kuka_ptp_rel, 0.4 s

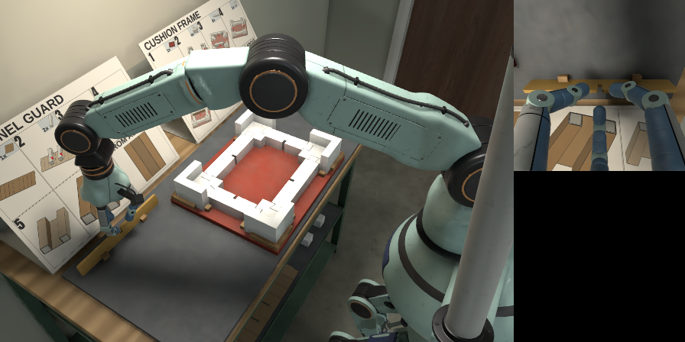R joints -28 53 54 -5 65 -31, 568 314 68, 0 0 -100, 49 87 0, 30, tips 0 -23 147, 20 12 147, -20 12 146. Torso joints 255. Base. Camera -5 645 782, 39 -60 -70, -85 -53 -1

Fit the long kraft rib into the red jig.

PTP_REL {A1 0.58, A2 4.45, A3 -8.94, A4 1.62, A5 7.58, A6 -1.41}
GRIP(30.0)
